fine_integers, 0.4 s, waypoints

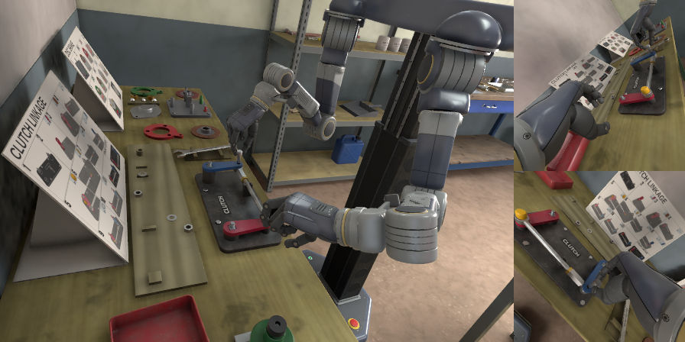R 428 -60 99, 0 1 -100, 96 28 0, 4, tips 15 35 124, 15 63 125, 6 45 62, -10 43 56, -22 41 51. L 477 310 128, 26 -39 -89, -50 73 -46, 40, tips 15 -19 124, 24 -74 125, 6 -75 125, -10 -40 66, -22 -40 59. Base. Camera 741 694 527, -38 -77 -51, -92 36 15
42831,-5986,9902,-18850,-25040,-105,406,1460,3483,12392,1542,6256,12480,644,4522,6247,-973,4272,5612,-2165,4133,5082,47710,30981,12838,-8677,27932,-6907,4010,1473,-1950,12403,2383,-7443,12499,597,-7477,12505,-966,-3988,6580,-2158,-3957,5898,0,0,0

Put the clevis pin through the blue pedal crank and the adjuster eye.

42834,-6002,9359,-18890,-25120,17,0,1562,4415,12094,1696,5256,12202,638,4455,6338,-990,4255,5599,-2096,4054,5149,47750,30999,12858,-8678,27934,-6907,4001,1486,-1974,12400,2380,-7389,12498,599,-7556,12503,-969,-3980,6578,-2102,-3968,5857,60,0,0
